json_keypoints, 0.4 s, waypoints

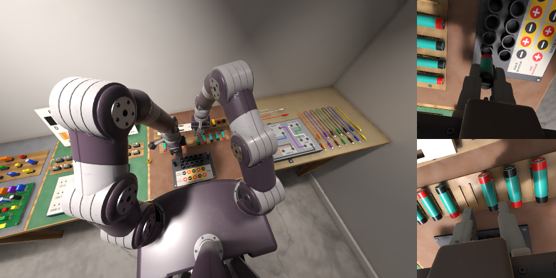R 452 -55 85, -1 17 -99, -10 -98 -16, 30. L 338 61 116, -1 -1 -100, -100 -1 1, 17. Base. Camera 9 -15 738, 51 -11 -85, -22 -98 0
{"right": {"points": [453.0, -75.4, 202.8, 454.2, -30.8, 88.7, 449.2, -80.1, 80.4]}, "left": {"points": [339.5, 62.1, 236.4, 319.9, 60.7, 116.5, 357.1, 61.1, 116.2]}, "base": [0.0, 0.0, 0.000]}

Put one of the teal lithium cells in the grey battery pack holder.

{"right": {"points": [461.6, -49.1, 176.6, 460.8, -24.2, 56.6, 462.1, -74.4, 56.7]}, "left": {"points": [339.5, 61.7, 217.8, 321.9, 61.6, 98.0, 355.2, 61.9, 97.7]}, "base": [-0.1, -0.2, 0.000]}
